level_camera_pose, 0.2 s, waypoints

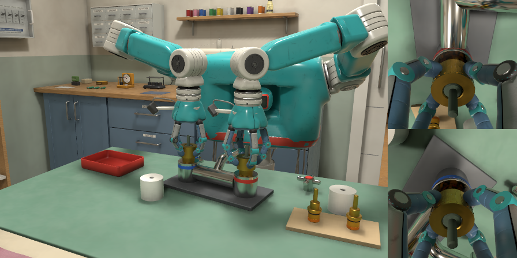R -13 250 849, 0 100 1, 70 -1 71, 33, tips 0 -24 122, 24 0 122, 0 22 122, -23 0 122. L 117 247 755, 0 100 -1, -21 1 98, 34, tips 0 24 122, 23 0 122, 0 -23 122, -24 0 122. Base. Camera 338, 0 23 97, 100 0 0
R497562462500600501570499571033t500500500i500500500m500500500r500500500 L529562439500600499479501598034t500500500i500500500m500500500r500500500 B500500500

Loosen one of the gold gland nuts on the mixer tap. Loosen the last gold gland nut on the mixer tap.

R497562462500600501529499596019t500534477i456500464m500458465r543500464 L529561439500600500436500577019t500468479i458500466m500543465r544500464
